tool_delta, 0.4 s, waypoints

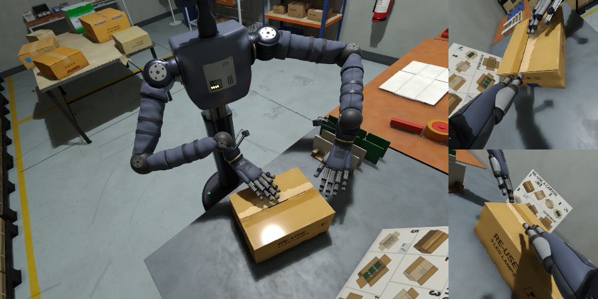R 15 739 510, 10 99 -9, 72 -14 -68, 30, tips 56 104 74, 27 143 97, 4 154 102, -17 144 97, -40 123 85. L 303 742 543, 6 99 10, 47 -12 87, 30, tips 55 -104 74, 27 -143 97, 4 -154 102, -18 -145 98, -40 -123 85. Base. Camera 862, -11 71 70, 99 15 0

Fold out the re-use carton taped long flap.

R511504504500500500499t500500500i500501500m500499500r500500500l500500500 L500500500500500500501t500500500i500499500m500500500r500499499l500500499 B500500500
